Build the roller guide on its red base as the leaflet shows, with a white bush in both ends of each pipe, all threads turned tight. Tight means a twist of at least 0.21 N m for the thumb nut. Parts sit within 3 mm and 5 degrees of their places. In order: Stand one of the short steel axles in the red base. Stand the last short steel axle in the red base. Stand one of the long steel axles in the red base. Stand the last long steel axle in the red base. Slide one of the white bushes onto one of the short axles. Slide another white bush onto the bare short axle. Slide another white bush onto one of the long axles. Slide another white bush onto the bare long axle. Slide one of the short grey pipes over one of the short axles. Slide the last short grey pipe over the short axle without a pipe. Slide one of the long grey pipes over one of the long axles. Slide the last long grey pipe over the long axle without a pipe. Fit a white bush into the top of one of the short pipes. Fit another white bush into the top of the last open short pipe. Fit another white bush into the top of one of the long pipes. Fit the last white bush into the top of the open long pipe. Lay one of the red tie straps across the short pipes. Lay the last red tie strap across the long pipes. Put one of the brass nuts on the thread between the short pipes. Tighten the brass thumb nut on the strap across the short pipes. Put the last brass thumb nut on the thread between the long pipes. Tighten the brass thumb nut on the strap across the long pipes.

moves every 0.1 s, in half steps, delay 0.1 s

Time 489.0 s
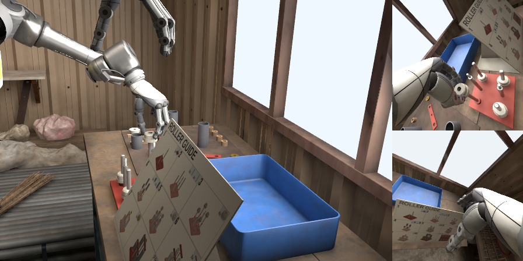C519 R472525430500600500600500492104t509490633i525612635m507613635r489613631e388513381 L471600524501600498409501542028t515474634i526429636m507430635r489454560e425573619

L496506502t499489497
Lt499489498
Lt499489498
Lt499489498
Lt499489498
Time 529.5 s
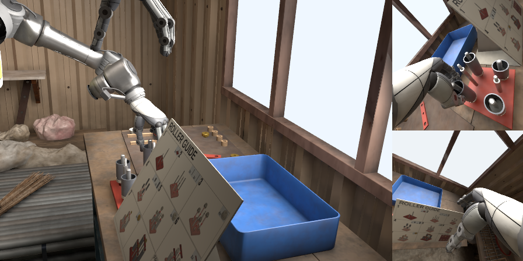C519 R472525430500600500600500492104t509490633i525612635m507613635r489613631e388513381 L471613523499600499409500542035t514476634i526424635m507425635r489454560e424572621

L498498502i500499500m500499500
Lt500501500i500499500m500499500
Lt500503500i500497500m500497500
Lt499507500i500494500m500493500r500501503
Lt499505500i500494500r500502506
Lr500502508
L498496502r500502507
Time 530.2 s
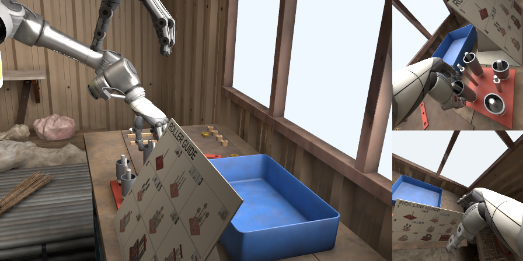C519 R472525430500600500600500492104t509490633i525612635m507613635r489613631e388513381 L471612523499600499409500542049t513482634i526418635m507418635r489455563e424572621

L498484502t500499500r500501505
L496468502
L497454506
L497446512r500500501
L497456532500502500500e502468528
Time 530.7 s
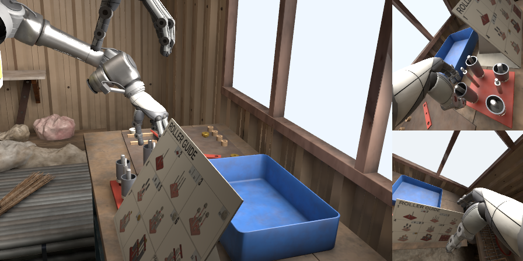C519 R472525430500600500600500492104t509490633i525612635m507613635r489613631e388513381 L470607524499600499409500542050t513482634i526416635m507416635r489457571e426569621

L495476557e486474551
L495498581e468484569
L494514595500502500500
L492524599
L492532597502502500500
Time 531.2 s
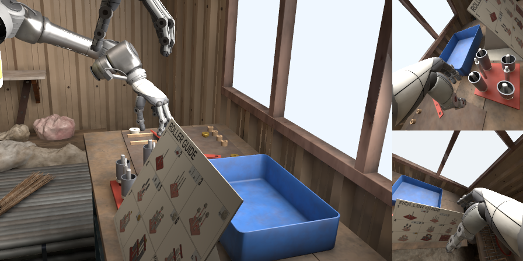C519 R472525430500600500600500492104t509490633i525612635m507613635r489613631e388513381 L470602540499600499410500543050t513482634i526416635m507416635r489457571e420564636

L494536595
L494540593
L494544593500502500500e439488559
L493548589e442488551
L494554577e449498538
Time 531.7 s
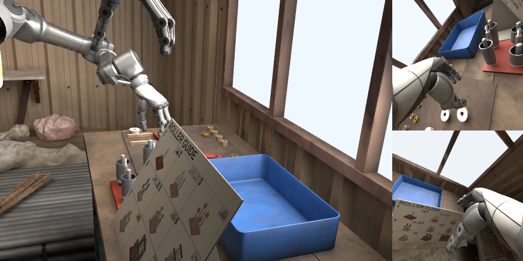C519 R472525430500600500600500492104t509490633i525612635m507613635r489613631e388513381 L468613566500600500411500545050t513482634i526416635m507416635r489457571e402562656

L495558561500500498500e458508524
L497550538
L497536516
L498518504502500500500
hold
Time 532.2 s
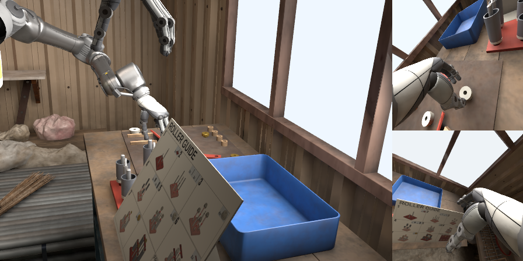C519 R472525430500600500600500492104t509490633i525612635m507613635r489613631e388513381 L468626579500600500411500545050t513482634i526416635m507416635r489457571e392563662

L498498500
hold
L498500502
L498512500
L498524498t500498500i500502500m500502500
L498530500t501495500i500505500m500505500
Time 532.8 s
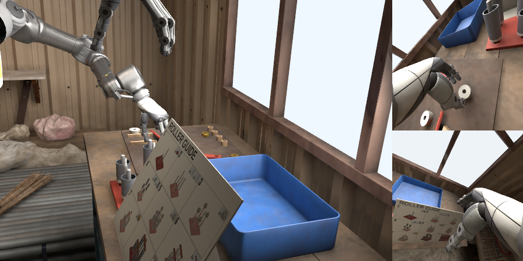C519 R472525430500600500600500492104t509490633i525612635m507613635r489613631e388513381 L468628580500600500411500545050t513482634i526416635m507416635r489457571e392565661

L498530500t501495500i500505500m500505500
L496520500t501495500i500505500m500505500
L496508500t501495500i500505500m500505500
Li500505500m500505500
Lt500500499i500505500m500501500
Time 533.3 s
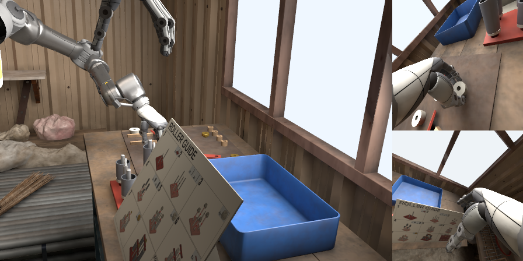C519 R472525430500600500600500492104t509490633i525612635m507613635r489613631e388513381 L467635579500600500411500545037t514476634i526423635m507423636r489457571e391569660

Lt500496499i500501499m500501499
Lt501491498i499502499m500503498r500499498
Lt501488498i499503499m500504498r500500497
Lt501491498m500504499r500500497
Lt500492499r500500497
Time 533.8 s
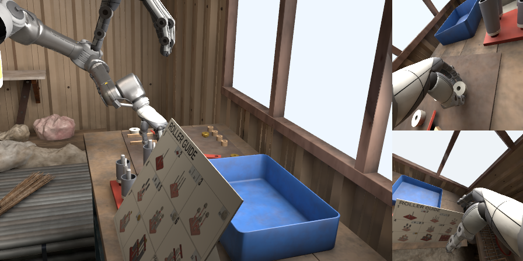C519 R472525430500600500600500492104t509490633i525612635m507613635r489613631e388513381 L468635579500600500411500545035t514475634i526424635m507424635r489456570e391569660

Lt500492499r500500497
Lt500492499r500500497
Lt500492498r500500497
Lt500491498r500499497
Lt500491498m500505499r500499497
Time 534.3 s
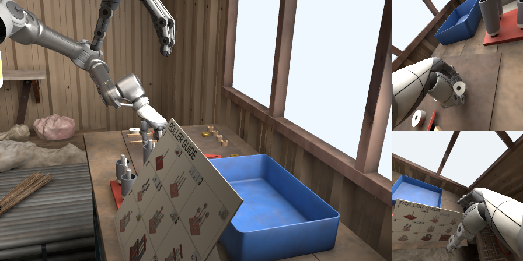C519 R472525430500600500600500492104t509490633i525612635m507613635r489613631e388513381 L467635579500600500411500545034t514475634i526424635m507424635r489456565e391569660

L498490500t500491498i499505499r500499497
L498476498t500491498
L495454490t500491498r500499498
L486434477t500490498r500498499
L476428456t500490498
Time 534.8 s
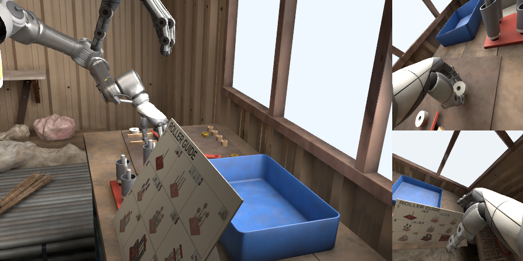C519 R472525430500600500600500492104t509490633i525612635m507613635r489613631e388513381 L467630578500600500411500545034t514475634i525424635m507424635r489455561e392566661

L471432436t500489498
L467442420t500489498i500506499m500506498e549502466
L466454411t500489498
L468464404t500490498
L472468402t500489498i499505499
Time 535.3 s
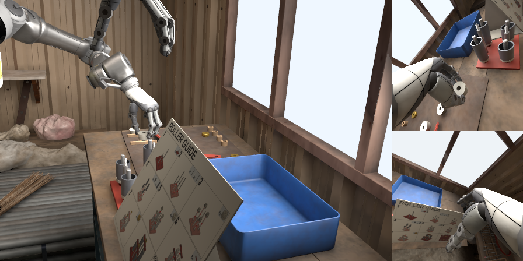C519 R472525430500600500600500492104t509490633i525612635m507613635r489613631e388513381 L460613561501600500411500545034t514474634i526425635m507424635r489453560e402566654

L478472402500502500500t500489498
L481474399t500489498e565516414
L488474401t500489498
L492472400t500489498
L498474400t500489498
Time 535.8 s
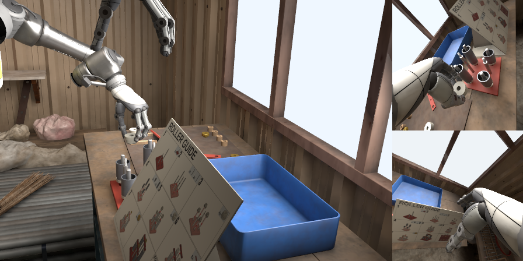C519 R472525430500600500600500492104t509490633i525612635m507613635r489613631e388513381 L455606533500600501411500546034t514475634i526425635m507424635r489453560e418572632

L504476399t500489498
L508480399498502500500t500489498e542492400
L512486401t500489498e536486403
L515498410t500489498m500505499
L516512426t500489498
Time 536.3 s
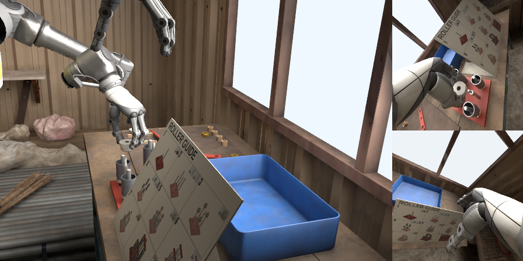C519 R472525430500600500600500492104t509490633i525612635m507613635r489613631e388513381 L457601503500600501411499546034t514475634i526425635m507424635r489453560e432571599

L512524451t500489498
L504530478t500489498
L500526496t500489498
Lt500489498
L498502504t500489498
